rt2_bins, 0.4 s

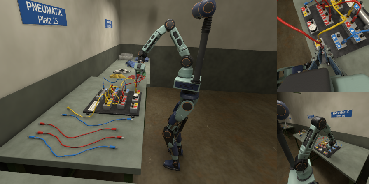R 411 278 997, -8 56 -82, 99 16 2, 11. Base. Camera -96 1486 1445, 35 -86 -38, -92 -39 4

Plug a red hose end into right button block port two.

0 128 127 118 129 128 129 254 128 128 128
